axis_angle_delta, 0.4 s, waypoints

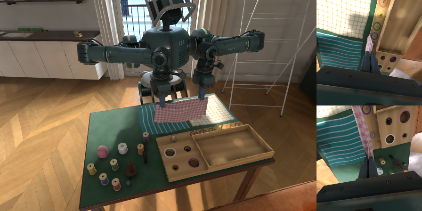R 440 -129 206, 6 0 -100, 100 0 6, 2. L 436 56 206, 6 0 -100, 100 0 6, 2. Base. Camera 1037 -274 666, -78 16 -61, 23 97 -3

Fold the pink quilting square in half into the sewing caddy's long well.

right position: 3.9 3.6 -0.5; rotation: -0.02 -1.00 0.00 5.1; gripper: 0.4
left position: 3.9 3.6 -0.5; rotation: 0.04 -1.00 0.00 5.0; gripper: 0.3
base: 0.0 0.0 0.0
